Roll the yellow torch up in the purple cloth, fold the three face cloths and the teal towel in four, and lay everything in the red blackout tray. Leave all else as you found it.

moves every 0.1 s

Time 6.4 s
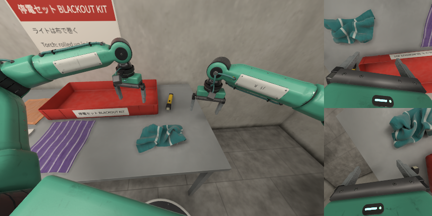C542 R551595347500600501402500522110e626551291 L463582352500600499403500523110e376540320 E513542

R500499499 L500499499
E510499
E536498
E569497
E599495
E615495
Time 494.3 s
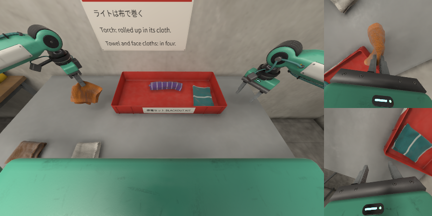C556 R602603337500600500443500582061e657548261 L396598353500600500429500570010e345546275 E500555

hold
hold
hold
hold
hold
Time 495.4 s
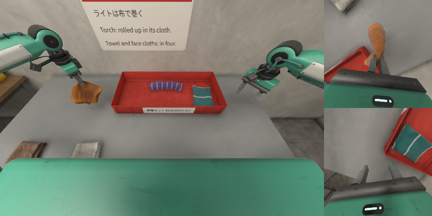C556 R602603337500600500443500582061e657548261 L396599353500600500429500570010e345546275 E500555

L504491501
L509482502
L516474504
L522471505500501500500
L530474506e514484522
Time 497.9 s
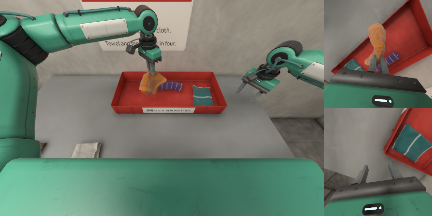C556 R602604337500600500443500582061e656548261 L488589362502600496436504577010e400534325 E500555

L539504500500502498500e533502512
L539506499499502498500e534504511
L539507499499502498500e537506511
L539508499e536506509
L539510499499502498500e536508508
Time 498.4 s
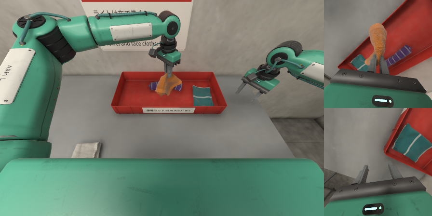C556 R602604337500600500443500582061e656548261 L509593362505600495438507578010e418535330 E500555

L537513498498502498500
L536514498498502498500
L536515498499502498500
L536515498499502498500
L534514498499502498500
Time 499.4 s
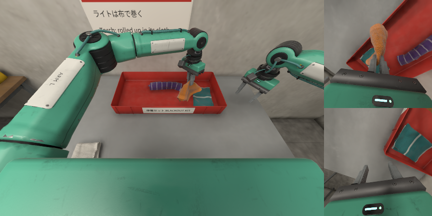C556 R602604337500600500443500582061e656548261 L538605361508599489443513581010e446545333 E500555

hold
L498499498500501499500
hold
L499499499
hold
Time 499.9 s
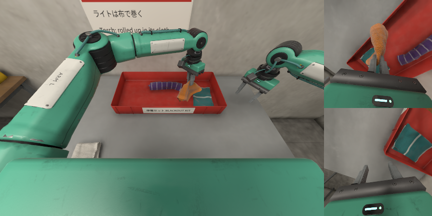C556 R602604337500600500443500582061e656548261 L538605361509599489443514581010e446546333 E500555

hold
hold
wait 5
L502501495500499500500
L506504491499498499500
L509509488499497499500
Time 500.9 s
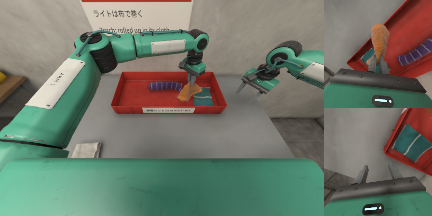C556 R602604337500600500443500582061e656548261 L540606359509599489442514580010e447546333 E500555

L507512489499496499500
L499514496499496498500
L490515505498496498500
L485515510498497498500
L484515511e491509501
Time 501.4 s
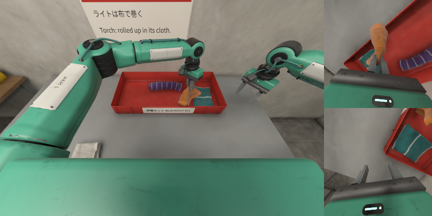C556 R602604337500600500443500582061e656548261 L539614359512598487437517576010e445552333 E500555

L484514512499498499500e492509501
L484513512498498499500e492509501
L484513512498498498500
L484514511499498499500
L484514511499498499500
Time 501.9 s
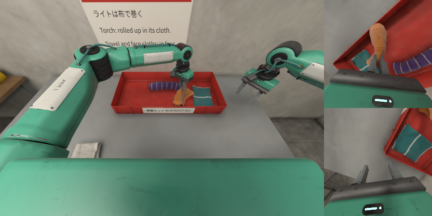C556 R602604337500600500443500582061e656548261 L531621366514598486435520573009e439556334 E500555

L485515511498498499500
L485516510498498499500
L486516509498498499500
L486516510499498498500
L486516510498498498500
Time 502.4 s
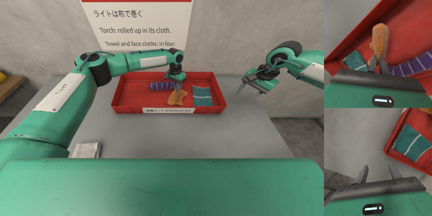C556 R602604337500600500443500582061e656548261 L524631372517597483433524570009e435562333 E500555

L486516510498498499500
L487517510498498499500
L487518509499499498500
L487517509498499498500e500512498
L487517508498500498500e503512499
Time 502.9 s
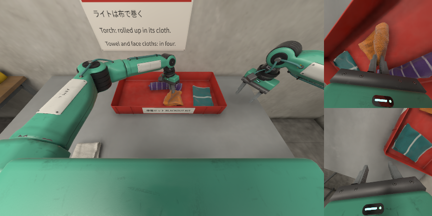C556 R602604337500600500443500582061e656548261 L517641378519596480432528568009e433569332 E500555

L488517508498500498500e503512498
L490518507499500498500
L491516506
L494512503
L496509501
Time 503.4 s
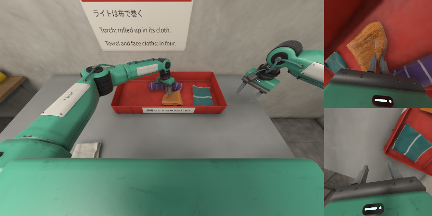C556 R602604337500600500443500582061e656548261 L512649382521595478433530567009e434574332 E500555

L498505500
hold
hold
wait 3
L498498499
hold
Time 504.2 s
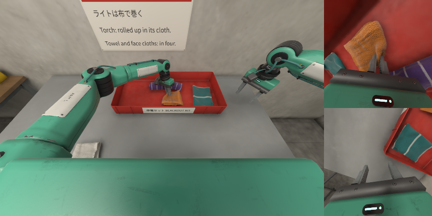C556 R602604337500600500443500582061e656548261 L512650382521595479432530567009e434575331 E500555

hold
hold
L498493498
L496485497500500500500
L493477497501500501500
L491473497502499502500e489482502
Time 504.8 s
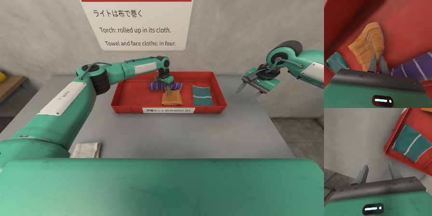C556 R602604337500600500443500582061e656548261 L510644382520596480432529568009e431572332 E500555

L489470497e486480501
L487470496501499501500
L485472496501499501500
L484473496501498501500
L483474495501498500500
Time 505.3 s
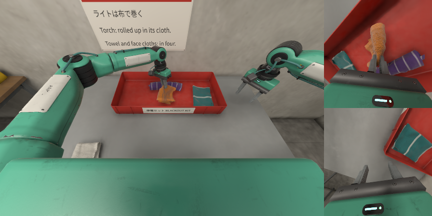C556 R602604337500600500443500582061e656548261 L503630380519597483430525567009e421563332 E500555

L482475495501498500500
L478477495502498501500e480485497
Re499497502 L476480495502497501500e479485496
L474483496501497501500e478487495
L473486496500497501500
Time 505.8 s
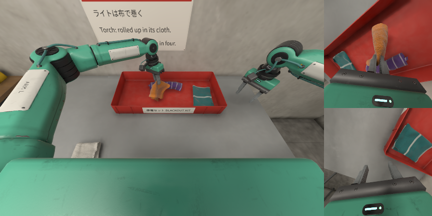C556 R602604337500600500443500582061e656547261 L492619378518598487427522564009e409555330 E500555

L472486496501498501500
L470490496
L469492498
L469496499500500501500
L469498500500501501500
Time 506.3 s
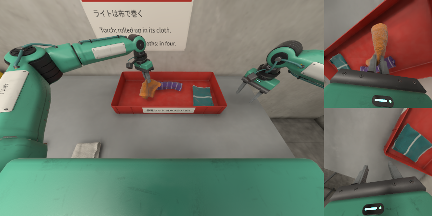C556 R602604337500600500443500582061e656547261 L476616378517598488426520564009e396552326 E500555

L470499500e483498492
L471499500499501500500e484498492
Re499502502 L474499499e486499495
L480499499
L485499499500501501500
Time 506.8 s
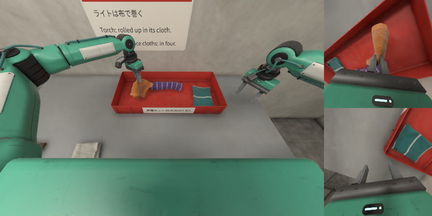C556 R602604337500600500443500582061e657548261 L464615378516598487427521565009e388552321 E500555

hold
L497500499
L499500499
hold
hold
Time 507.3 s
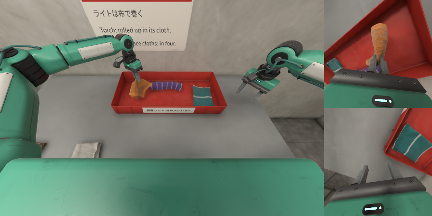C556 R602604337500600500443500582061e656548261 L463616378516598487427521566009e387552321 E500555

hold
hold
hold
hold
hold
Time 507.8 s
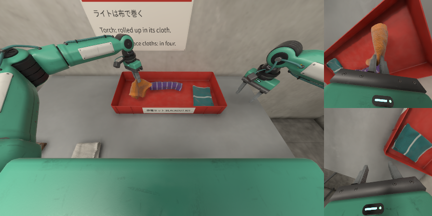C556 R602604337500600500443500582061e657548261 L463616378516598487427521566009e387552321 E500555

hold
hold
hold
hold
hold
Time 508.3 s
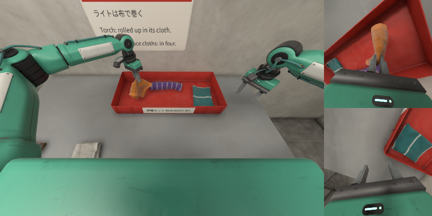C556 R602604337500600500443500582061e657548261 L463616378516598487427521566009e387552321 E500555

hold
hold
hold
hold
L500498498500495501500
L501497496500491502500
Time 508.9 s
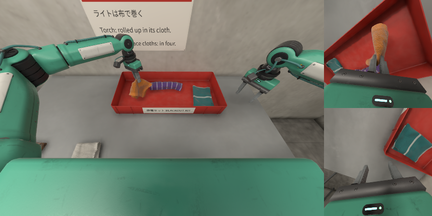C556 R602604337500600500443500582061e657548261 L463616378515598487426520564009e387551321 E500555

L501497495500486504500
L502496494499483505500
L503496493499482506500
L503495493499482506500
L502496494499482505500e505491502
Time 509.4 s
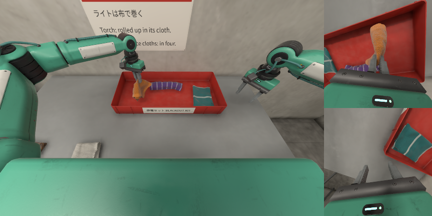C556 R602604337500600500443500582061e656548261 L464614375510599489409513540009e388549321 E500555

L502497493500482505500
L503497493500481505500
L505498493500481505500
L506500493500482505497
L507501493500482505500
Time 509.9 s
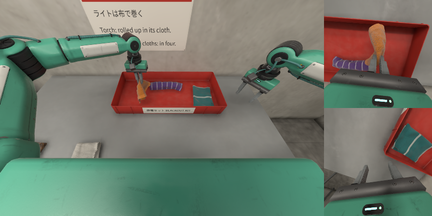C556 R602604337500600500443500582061e657548261 L467614372504600491400504508009e390545322 E500555

L508502493501481505500
L509503492501481505500e511496505
L510505492501482505500e512495505
L510506492502482504500e512496505
L512507492502481505500
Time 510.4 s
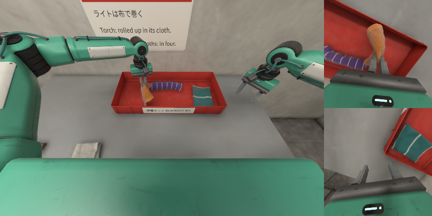C556 R602604337500600500443500582061e656548261 L472616369497600493403496475009e395543324 E500555

L514507492502482505500
L518508493501484505500
L522510494500487505500
L525510496500491505500
L527509498500495504500
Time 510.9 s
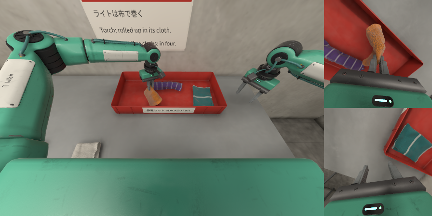C556 R602604337500600500443500582061e656548261 L482621366489599493413487452009e407544329 E500555

L528506498500497502500e533503509
L529502499500497501500
L529500499500497501500
L529500499500497501500
L529500500
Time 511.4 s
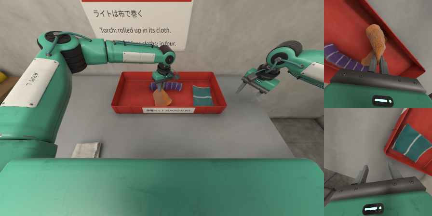C556 R602604337500600500443500582061e656548261 L498623366487599492416484447009e423545332 E500555

L530500500499498500500
L530500499499497500500
L529500499500497501500e533504501
L527499499500498501500e532503500
L524499499500498500500e530503500
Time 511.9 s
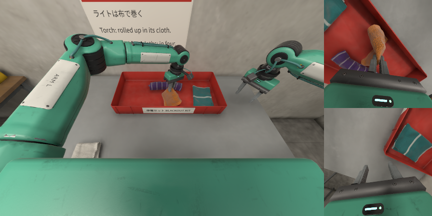C556 R602604337500600500443500582061e656548261 L514624366486599490419483445009e439548333 E500555

L518499499500498500500
L512499499
L506499499
hold
hold
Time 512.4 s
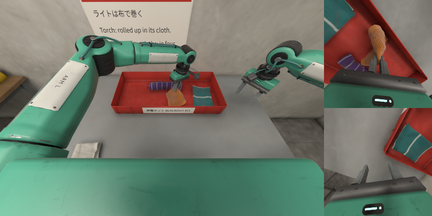C556 R602604337500600500443500582061e656548261 L520624366486598490419483444009e445548333 E500555

hold
hold
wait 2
L501502502500498500500
L504506505500496500500
L507510507500494500500
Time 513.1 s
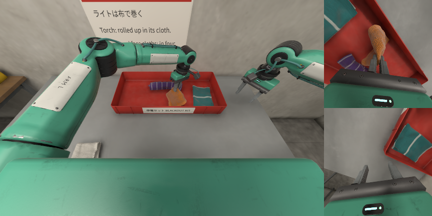C556 R602604337500600500443500582061e656548261 L521626368486598489421483441009e446550333 E500555

L509512509500494500500
L510513510500494500500
L510513510501494500500
L509514510501494500500
L509515509501496500500
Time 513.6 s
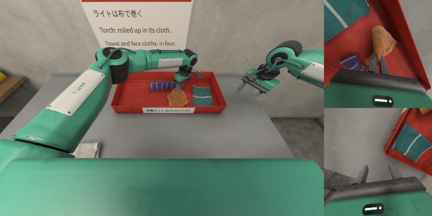C556 R602604337500600500443500582061e656548261 L527633374487598488428483433009e455556331 E500555

L508516508501497500500
L508515507501497499500
L508515507501497499500
L508516507501497499500
L509517505
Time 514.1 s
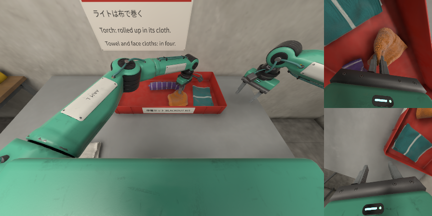C556 R602604337500600500443500582061e656548261 L532642378489599488430484430009e465564328 E500555

L509517503501499499500
L508515502
L507514501502500499500
L505510501
L503507500
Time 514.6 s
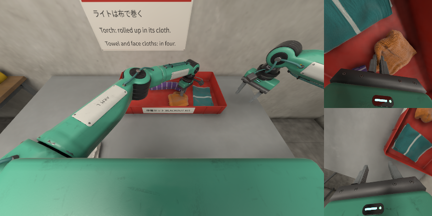C556 R602604337500600500443500582061e656548261 L536650380490599490430486430009e474571324 E500555

L501503500
hold
hold
L499499498
L498498498
L496492496e493492503
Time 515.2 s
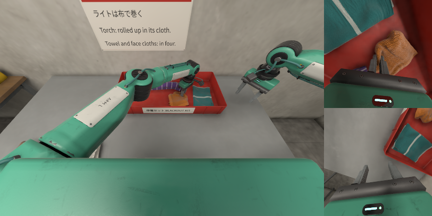C556 R602604337500600500443500582061e656548261 L536650380490599490430486430009e475572324 E500555

L493485494501501499500
L489476492501502498500
L486470489501502498500
L485468488501503498500
L485469488501505498500e472476509
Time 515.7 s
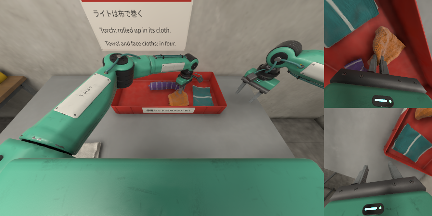C556 R602604337500600500443500582061e656548261 L531637375492599493426489433009e459561330 E500555

L484469489501508498500
L483469489502511497500
L483470489502513496500
L482470489502514496500
L482472489502516496500
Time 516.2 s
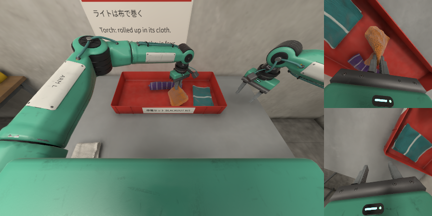C556 R602604337500600500443500582061e656548261 L522622370497600498413496451009e442549333 E500555

L482474490502517496500e473483500
L483479491501518497500
L484484492500519498500
L485489493500519498500
L485492494499519498500
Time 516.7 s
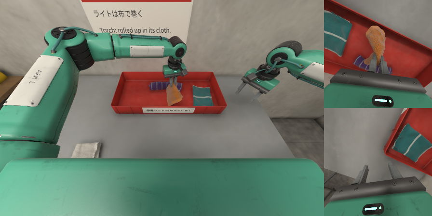C556 R602604337500600500443500582061e656548261 L514613366501600499402501482009e428543333 E500555

L485493494499519498500
L485494494499519498500
L485495495499519499500
L485496495499519499500e487500498
L486497495499519498500e487501498
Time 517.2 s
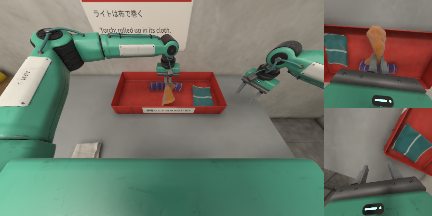C556 R602604337500600500443500582061e656548261 L507611364503600497401504516009e419543332 E500555

L486499495499519497500e486504498
L486501495499519497500e486508498
L485502496499519497500e484508497
L485503496499519497500e485508497
L486504497499519497500e487506497
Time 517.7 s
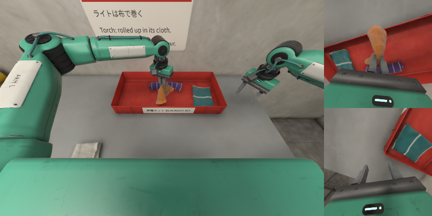C556 R602604337500600500443500582061e656548261 L500612362507600494411509544009e411545330 E500555

L487504497499518497500e487509497
L488503497499516497500e490509498
L490502497499512498500e492506498
L493502497500509498500
L497501498500505499500
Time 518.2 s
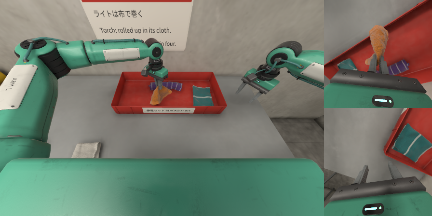C556 R602604337500600500443500582061e656548261 L495614362510599490425514565009e405549329 E500555

hold
L499499499
hold
hold
hold
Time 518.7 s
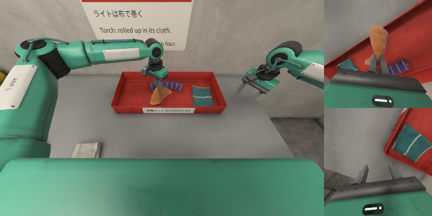C556 R602604337500600500443500582061e656548261 L495615362510599490426514566009e405549329 E500555

hold
hold
L496504501500501499500
L492509503499502499500
L487515505499503498500
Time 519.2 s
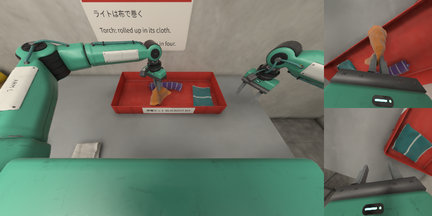C556 R602604337500600500443500582061e656548261 L493617363510599489427515567009e404550329 E500555

L485517508499503497500
L482516510498503497500
L479511512498502498500
L477507513499502498500
L477504513499502498500e492503497
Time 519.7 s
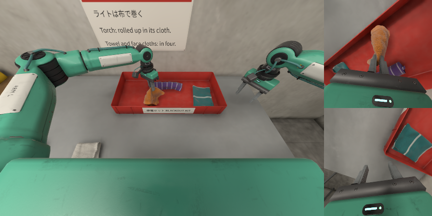C556 R602604337500600500443500582061e656548261 L483624369514598486430520569009e399556326 E500555

L476501514499501498500
L476500515
L476500515
L476499515499500499500
L476499514
